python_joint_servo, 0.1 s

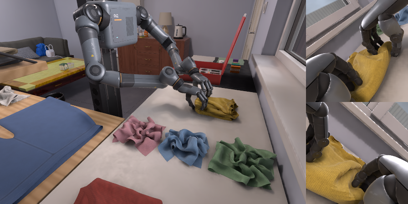R joints 22 28 -47 87 -17 -45 67, 652 -97 785, 37 2 -93, 93 7 37, 35, tips 17 23 123, 26 73 124, 6 75 124, -15 73 121. L joints 33 39 -63 88 1 -24 57, 631 30 786, 31 -22 -93, -79 49 -38, 35, tips 17 -22 123, 26 -73 125, 6 -73 125, -15 -73 121. Torso joints 640. Base. Camera 840 -844 1199, -46 75 -47, 85 52 0
right.servo_j([0.392, 0.480, -0.823, 1.511, -0.301, -0.790, 1.166])
right.gripper.move(0.035)
right.move_thumb(0.017, 0.023, 0.123)
right.move_index(0.026, 0.073, 0.124)
right.move_middle(0.006, 0.075, 0.124)
right.move_ring(-0.015, 0.073, 0.121)
left.servo_j([0.584, 0.674, -1.093, 1.543, 0.026, -0.412, 0.999])
left.gripper.move(0.035)
left.move_thumb(0.017, -0.022, 0.123)
left.move_index(0.026, -0.073, 0.125)
left.move_middle(0.006, -0.073, 0.125)
left.move_ring(-0.015, -0.073, 0.121)
torso.move(0.640)
base.move(0.000, 0.000, 0.000)

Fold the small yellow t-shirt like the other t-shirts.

right.servo_j([0.396, 0.478, -0.823, 1.502, -0.301, -0.784, 1.167])
right.gripper.move(0.003)
right.move_thumb(0.019, 0.050, 0.114)
right.move_index(0.025, 0.058, 0.121)
right.move_middle(0.006, 0.067, 0.122)
right.move_ring(-0.014, 0.070, 0.121)
left.servo_j([0.586, 0.665, -1.094, 1.529, 0.025, -0.407, 0.998])
left.gripper.move(0.029)
left.move_thumb(0.017, -0.028, 0.122)
left.move_index(0.026, -0.069, 0.124)
left.move_middle(0.006, -0.071, 0.124)
left.move_ring(-0.014, -0.067, 0.121)
